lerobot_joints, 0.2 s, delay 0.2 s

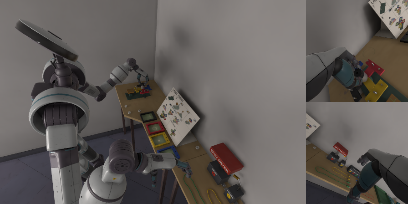R joints 0 43 55 141 50 -97 3, 395 -574 385, 27 -26 -93, 95 -11 30, 119, tips 21 -14 152, 30 130 154, 6 130 155. L joints 29 31 20 96 46 -93 -31, 641 531 143, -1 1 -100, -93 37 1, 29, tips 22 -32 153, 34 -82 155, 8 -80 153. Torso joints 555. Base. Camera 200 -827 1019, 30 72 -62, 93 -36 3
{"right_j1.pos": 0.5, "right_j2.pos": 43.4, "right_j3.pos": 54.8, "right_j4.pos": 140.8, "right_j5.pos": 50.0, "right_j6.pos": -96.6, "right_j7.pos": 3.2, "right_grip.pos": 100, "right_thumb_x.pos": 21.3, "right_thumb_y.pos": -13.6, "right_thumb_z.pos": 151.9, "right_index_x.pos": 29.9, "right_index_y.pos": 129.6, "right_index_z.pos": 153.6, "right_middle_x.pos": 5.7, "right_middle_y.pos": 130.3, "right_middle_z.pos": 154.5, "left_j1.pos": 28.8, "left_j2.pos": 31.4, "left_j3.pos": 19.7, "left_j4.pos": 96.2, "left_j5.pos": 46.5, "left_j6.pos": -93.2, "left_j7.pos": -30.7, "left_grip.pos": 24, "left_thumb_x.pos": 22.0, "left_thumb_y.pos": -31.7, "left_thumb_z.pos": 153.0, "left_index_x.pos": 33.7, "left_index_y.pos": -81.7, "left_index_z.pos": 154.9, "left_middle_x.pos": 8.2, "left_middle_y.pos": -79.9, "left_middle_z.pos": 153.4, "t1.pos": 555.3, "forward.pos": 0.0, "left.pos": 0.0, "turn_left.pos": 0.0}

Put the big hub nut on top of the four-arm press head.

{"right_j1.pos": 0.5, "right_j2.pos": 43.4, "right_j3.pos": 54.9, "right_j4.pos": 140.8, "right_j5.pos": 50.0, "right_j6.pos": -96.7, "right_j7.pos": 3.3, "right_grip.pos": 100, "right_thumb_x.pos": 21.2, "right_thumb_y.pos": -13.5, "right_thumb_z.pos": 151.9, "right_index_x.pos": 30.0, "right_index_y.pos": 129.5, "right_index_z.pos": 153.6, "right_middle_x.pos": 5.7, "right_middle_y.pos": 130.2, "right_middle_z.pos": 154.5, "left_j1.pos": 28.6, "left_j2.pos": 31.4, "left_j3.pos": 19.8, "left_j4.pos": 96.2, "left_j5.pos": 46.5, "left_j6.pos": -93.2, "left_j7.pos": -30.8, "left_grip.pos": 27, "left_thumb_x.pos": 22.0, "left_thumb_y.pos": -29.8, "left_thumb_z.pos": 153.1, "left_index_x.pos": 33.7, "left_index_y.pos": -82.9, "left_index_z.pos": 154.9, "left_middle_x.pos": 8.2, "left_middle_y.pos": -81.1, "left_middle_z.pos": 153.4, "t1.pos": 555.1, "forward.pos": 0.0, "left.pos": 0.1, "turn_left.pos": 0.0}
